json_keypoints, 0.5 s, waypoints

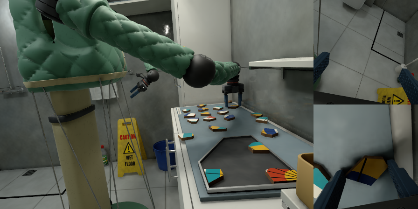R 740 264 32, 0 1 -100, 98 17 0, 67. L 64 433 122, -82 -14 -55, -29 94 20, 110. Camera 515 -878 305, -20 96 -20, 98 18 -11
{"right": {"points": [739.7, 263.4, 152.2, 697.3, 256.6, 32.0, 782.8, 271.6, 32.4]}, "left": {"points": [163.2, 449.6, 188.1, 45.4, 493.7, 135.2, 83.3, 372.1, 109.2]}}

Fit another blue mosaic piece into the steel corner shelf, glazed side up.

{"right": {"points": [733.1, 228.6, 195.4, 696.0, 219.3, 75.2, 771.1, 239.1, 75.6]}, "left": {"points": [163.2, 449.5, 188.1, 45.4, 493.6, 135.2, 83.2, 372.0, 109.1]}}
